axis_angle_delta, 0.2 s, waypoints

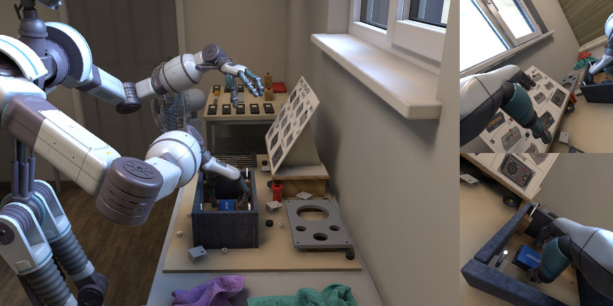R 588 8 912, 2 -1 -100, 100 0 2, 63, tips 21 17 153, 34 99 154, 9 100 155. L 658 385 1163, 32 -35 -88, -58 66 -48, 119, tips 21 14 152, 30 -130 154, 6 -130 154. Base. Camera 629 -1273 1588, -2 93 -37, 100 1 -3

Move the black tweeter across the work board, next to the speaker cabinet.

right position: -0.1 0.0 2.1; rotation: -0.29 0.90 0.33 0.2; gripper: 6.2; thumb: 0.0 0.0 0.0; index: 0.0 0.0 0.0; middle: 0.0 0.0 0.0
left position: 0.0 0.0 0.0; thumb: 0.0 0.0 0.0; index: 0.0 0.0 0.0; middle: 0.0 0.0 0.0
base: 0.0 0.0 0.0
